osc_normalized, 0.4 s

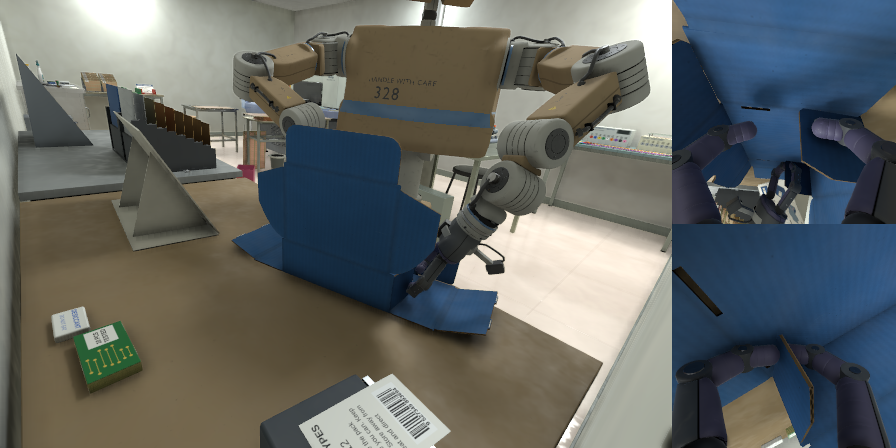R 468 -89 9, 44 20 -88, 46 78 41, 0, tips 0 -12 127, 0 4 131. L 458 127 30, -7 -49 -87, 100 -2 -7, 48, tips 0 33 130, 0 -32 130. Base. Camera 1021 178 352, -87 -33 -38, -39 92 8

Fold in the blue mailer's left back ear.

[0.000, 0.000, 0.000, 0.000, 0.000, 0.000, 1.00, 0.000, 0.000, 0.000, 0.000, 0.000, 0.000, -0.027, -0.121, 0.000, 0.007, -0.034, -0.054, 0.25, 0.000, 0.000, 0.000, 0.000, 0.000, 0.000, 0.000, 0.000, 0.000]
